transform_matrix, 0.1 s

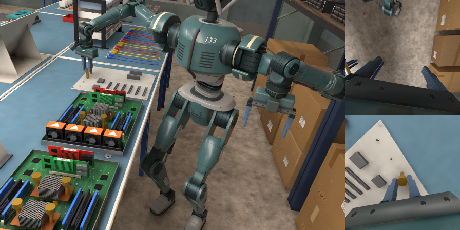R 196 -585 53, 0 0 -100, 15 -99 0, 27. L 351 408 219, 0 0 -100, -26 97 0, 110. Base. Camera 1183 567 679, -74 -44 -50, -57 81 12
right matrix: 0.988 0.155 -0.003 0.196 0.155 -0.988 0.000 -0.585 -0.003 -0.001 -1.000 0.053; gripper: 0.027
left matrix: -0.966 -0.259 -0.002 0.351 -0.259 0.966 -0.003 0.408 0.003 -0.002 -1.000 0.219; gripper: 0.110
base: 0.000 0.000 0.000

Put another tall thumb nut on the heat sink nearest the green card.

right matrix: 0.988 0.154 -0.001 0.196 0.154 -0.988 0.000 -0.585 -0.001 0.000 -1.000 0.053; gripper: 0.000
left matrix: -0.966 -0.259 -0.002 0.351 -0.259 0.966 -0.003 0.408 0.003 -0.002 -1.000 0.218
